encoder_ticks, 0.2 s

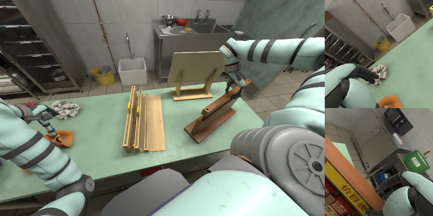R joints 113 104 -124 96 -127 139 -57, 290 -544 246, 0 3 -100, -99 -15 -1, 21, tips 13 23 104, 20 56 105, 6 56 105. L joints 43 -9 15 122 55 -159 59, 484 199 238, 0 0 -100, -100 0 0, 81, tips 13 10 103, 18 -89 104, 3 -90 105. Torso joints 281. Base. Head -29 46. Camera 108 -41 605, 55 -33 -77, -48 -88 4
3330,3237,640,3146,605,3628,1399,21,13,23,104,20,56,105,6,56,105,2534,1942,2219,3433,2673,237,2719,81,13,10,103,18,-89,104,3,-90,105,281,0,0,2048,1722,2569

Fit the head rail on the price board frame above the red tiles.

3316,3234,643,3149,622,3603,1419,6,15,41,99,19,48,103,5,48,102,2533,1942,2219,3433,2673,237,2719,81,13,10,103,18,-89,104,3,-90,105,281,0,0,2048,1723,2569
